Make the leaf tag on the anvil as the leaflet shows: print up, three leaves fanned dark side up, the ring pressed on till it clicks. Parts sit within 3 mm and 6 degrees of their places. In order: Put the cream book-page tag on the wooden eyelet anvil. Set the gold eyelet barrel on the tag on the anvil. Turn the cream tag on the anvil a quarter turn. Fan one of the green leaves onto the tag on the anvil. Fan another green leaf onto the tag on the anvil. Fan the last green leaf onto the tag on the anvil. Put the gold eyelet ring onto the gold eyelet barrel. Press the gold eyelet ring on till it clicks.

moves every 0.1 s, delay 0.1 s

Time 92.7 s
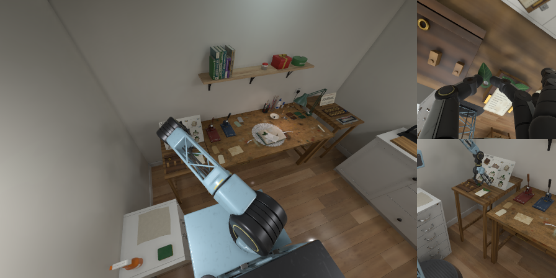C549 R454779449500600501581500559013t500480676i530616664m500517678r470616664e459626371

R533500527501527501500
R525501521501523500500
R515504512500517500500
R508507506500511500500
R503505503501506500500
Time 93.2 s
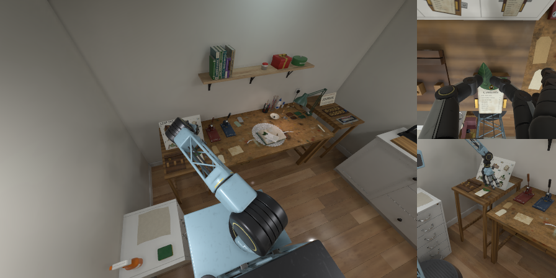C549 R467779460499600501598501521013t500480676i530616664m500517678r470616664e464631375

hold
hold
hold
hold
hold
R500500500499500500500
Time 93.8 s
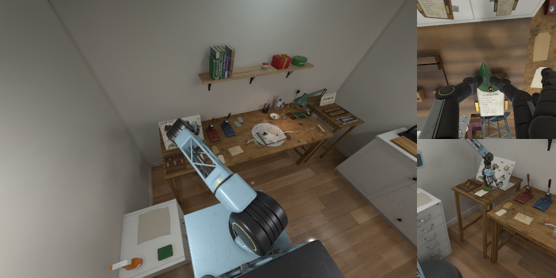C549 R467780461500600502598500518013t500480676i530616664m500517678r470616664e464632375

hold
hold
R500500500
hold
hold
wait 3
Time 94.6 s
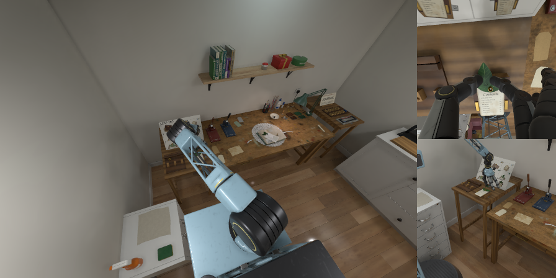C549 R467781461500600501598500518013t500480676i530616664m500517678r470616664e464632375

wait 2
R504501494
R509502489
R511502486501500500500
R511502488
R508503490
R505504493
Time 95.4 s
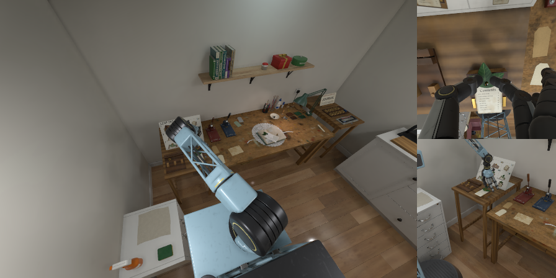C549 R471781456499600502598500518013t500480676i530616664m500517678r470616664e464628375

R502504497
R501503499
R501503500
R501503500
R500504500
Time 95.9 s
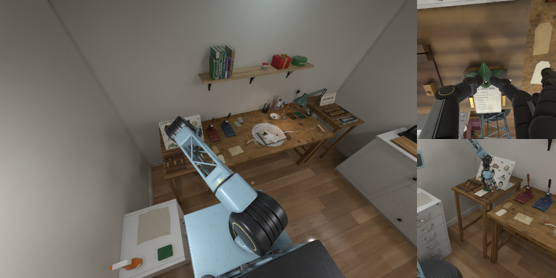C549 R472783454500600502598500518013t500480676i530616664m500517678r470616664e464629375

R500503500
R500502500
hold
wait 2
Rt500501499r500505496
Rt500499500i500504497m500501500
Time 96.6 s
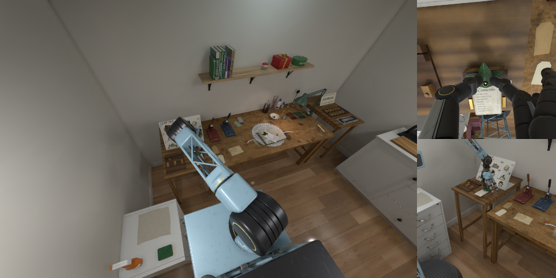C549 R472785454500600502598500518013t500480676i530616664m500517678r470616664e464630375

Rt500497500i500508494m500504500r500505496
Rt500496500i500508493m500505500r500505495
Rr500504496
Rr500504496
Ri500503497r500503497
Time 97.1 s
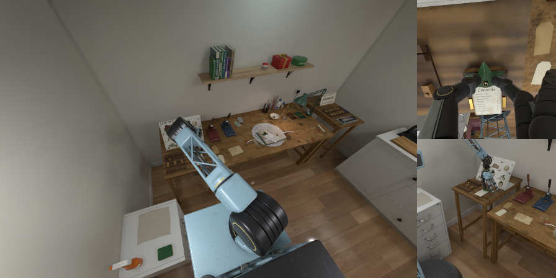C549 R472785454500600502598500518021t500477676i530621661m500521678r470620661e464630375

Ri500503497
Ri500503497
Rr500503497
Ri500506495r500503497
R500499500t500498500m500502500r500506494
R500494500t500494500i500505496m500506500
R500487500t500491500i500503497m500509500
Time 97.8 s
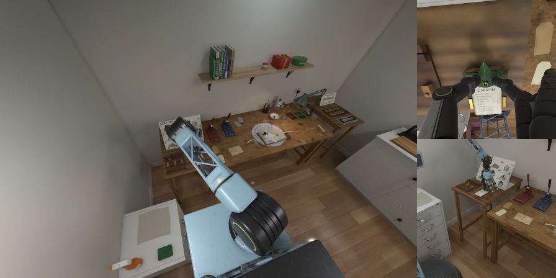C549 R472784454500600502598500518024t500475676i530623659m500523678r470618663e464629375

R500482500t500489500m500511500
R501483499
R500489500
R501496500
hold
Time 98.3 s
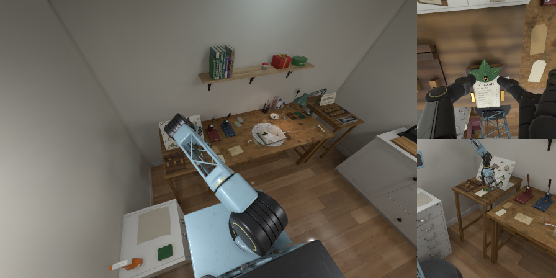C549 R472778454500600502598500518047t500464676i530625657m500534678r470619662e464623375

hold
hold
Rt500497501m500503501
Rt500483505m500516504
Rt500463505m500536504
Rt500452500m500547500
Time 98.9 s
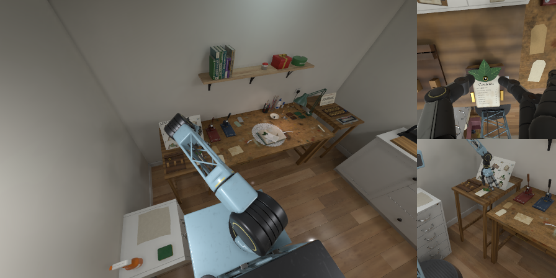C549 R472778454500600502598500518066t500455679i530625657m500544681r470619662e464624375

Rm500539496
hold
Rt500487496m500509497
hold
Rt500495498
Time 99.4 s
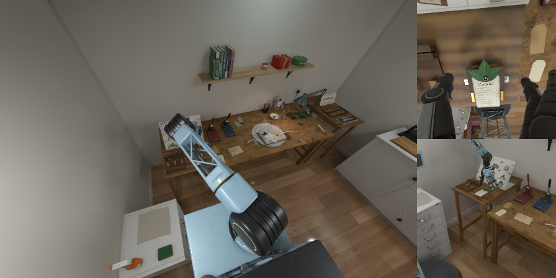C549 R472778454500600502598500518152t500411677i530625657m500590678r470619662e464624375

R497500499500496500500t500501499m500497500e497500497
R493501498500490500500t500506499m500493500e497501498
R486502497500483500500t500509499m500490500e497501498
R482502496500477500500t500510499m500490499e498500499
R478503495500472500500t500510500m500490500e498500499
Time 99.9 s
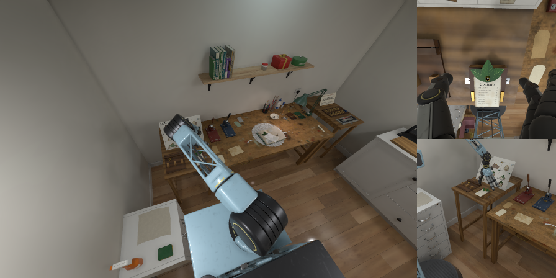C549 R468779454499600502594500534141t500416676i530625657m500581678r470619662e463625374

R475502495500469500500t500508500m500490500e497500498
R474503495500468500500t500507500m500490500
R474503494500468500500t500506500m500489500
R475503494500468500500t500506500m500489500
R474502495500467500500t500507500m500489500
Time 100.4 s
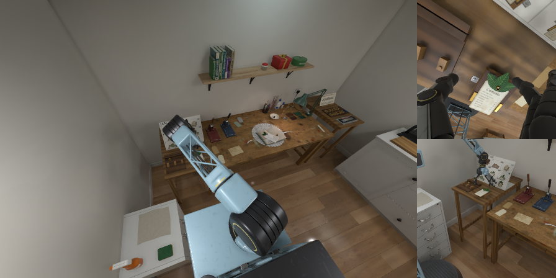C549 R457780451499600501567500574117t500427676i530625657m500567678r470619662e462625373

R475503494499467499500t500508499m500489500
R474503495499468500500t500508499m500488500
R475504494500468500500t500509500m500488498
R475503495500468500500t500509500m500488492
R475503494500468500500t500509500m500489487e494508496
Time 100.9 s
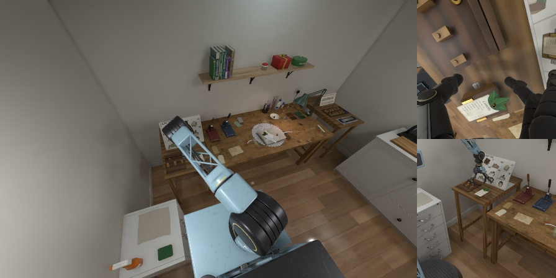C549 R443782448499600500509500600085t500438676i530625657m500547677r470619662e460627372

R474503495500468500500t500509500m500490485e494508496
R474503494500467500500t500509500m500496493
R474501495500467500500t500510496m500497495
R476504494500468500500t500511490
R475504494500468500500t500511486
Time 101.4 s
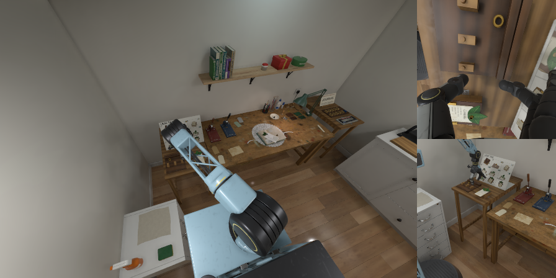C549 R430784445499600499453500588059t500452674i530625657m500535662r470619662e458631371

R474503495500468500500t500510486
R474503495500468500500t500511495i500497502m500490496r500504496
R475503495500468500500t500497503i500500501m500500499r500506495
R475503494500468500500t500497500m500502501
R475503495501468500500t500500497m500501501
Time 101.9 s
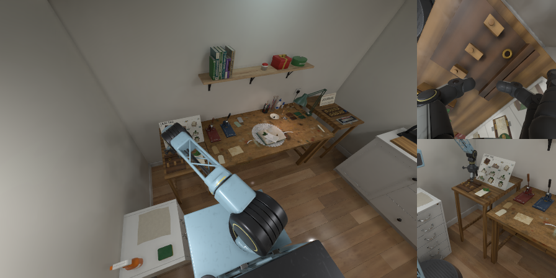C549 R417786442500600499413501549043t500464663i530623658m500530659r470621661e458637370

R475503495501468500500t500502495m500502501
R476504494500468500500
R477504495500469500500t500500499
R481505496500472501500
R486506496500477500500
